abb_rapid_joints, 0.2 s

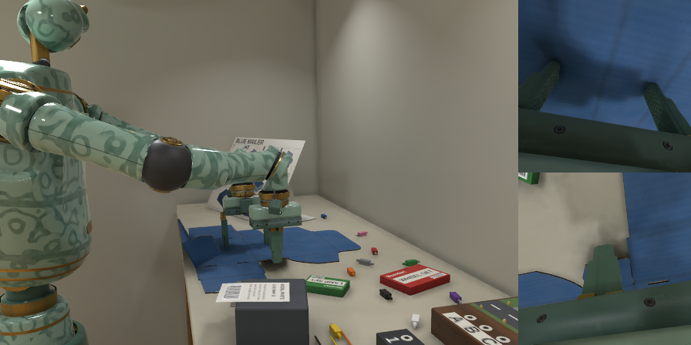R joints 77 24 -78 68 102 -103 -16, 581 -174 835, 1 -2 -100, -100 -2 -1, 0. L joints 72 14 -76 70 98 -94 -8, 546 35 816, 0 -19 -98, 100 2 0, 100. Torso joints 301. Base. Camera 363 -1134 1165, 19 97 -14, 98 -19 -3
T_ROB_R: MoveAbsJ [77.3,24.3,-78.5,68.3,102.2,-103.2,-15.9], vmax, fine, tool0;
T_ROB_R: g_MoveTo 0.0;
T_ROB_L: MoveAbsJ [71.7,13.9,-75.6,69.8,97.9,-94.0,-8.4], vmax, fine, tool0;
T_ROB_L: g_MoveTo 99.7;
Set_torso [301.1];
Set_base [0.0,0.0,0.0];

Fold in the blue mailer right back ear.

T_ROB_R: MoveAbsJ [78.8,23.3,-78.2,68.9,104.4,-104.7,-14.0], vmax, fine, tool0;
T_ROB_R: g_MoveTo 0.1;
T_ROB_L: MoveAbsJ [71.0,13.5,-75.5,68.7,97.4,-93.0,-9.8], vmax, fine, tool0;
T_ROB_L: g_MoveTo 100.0;
Set_base [-0.1,0.0,0.0];
